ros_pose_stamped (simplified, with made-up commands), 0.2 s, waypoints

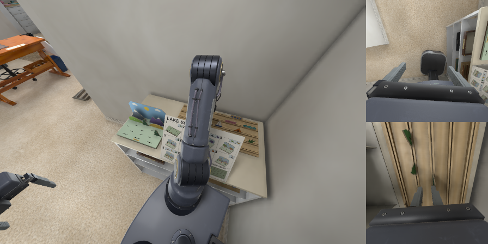R 169 -630 935, 0 0 -100, 21 -98 0, 22. L 420 150 1153, 0 0 -100, 0 -100 0, 110. Base. Head -58 52. Camera 12 -65 1588, 33 -52 -79, -85 -53 0
right_pose: {position: {x: 0.1690, y: -0.6296, z: 0.9348}, orientation: {x: -0.994, y: -0.107, z: 0.001, w: 0.001}}
right_gripper: {position: 0.0224}
left_pose: {position: {x: 0.4203, y: 0.1498, z: 1.1527}, orientation: {x: -1.000, y: 0.000, z: 0.001, w: 0.001}}
left_gripper: {position: 0.1100}
base: {forward: 0.0000, left: 0.0000, turn_left: 0.000}
head: {pan: -1.010, tilt: 0.901}

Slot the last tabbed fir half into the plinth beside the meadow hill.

right_pose: {position: {x: 0.1722, y: -0.6501, z: 0.9183}, orientation: {x: -0.994, y: -0.107, z: 0.001, w: 0.000}}
left_pose: {position: {x: 0.4203, y: 0.1496, z: 1.1527}, orientation: {x: -1.000, y: 0.000, z: 0.001, w: 0.001}}
